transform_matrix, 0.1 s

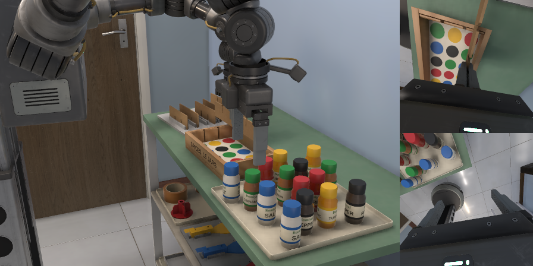R 419 -427 1052, 0 0 -100, 0 -100 0, 110. L 576 158 897, 0 0 -100, 98 20 0, 2. Base. Camera 167 -1150 1375, 21 91 -36, 97 -23 -2
right matrix: 1.000 0.000 -0.001 0.419 0.000 -1.000 0.000 -0.427 -0.001 0.000 -1.000 1.052; gripper: 0.110
left matrix: -0.203 0.979 0.003 0.576 0.979 0.203 0.001 0.158 0.001 0.003 -1.000 0.897; gripper: 0.002
base: 0.000 0.000 0.000

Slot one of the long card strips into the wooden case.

right matrix: 1.000 0.000 0.000 0.419 0.000 -1.000 0.000 -0.427 0.000 0.000 -1.000 1.052
left matrix: -0.195 0.981 0.004 0.569 0.981 0.195 0.003 0.115 0.002 0.004 -1.000 0.894; gripper: 0.000
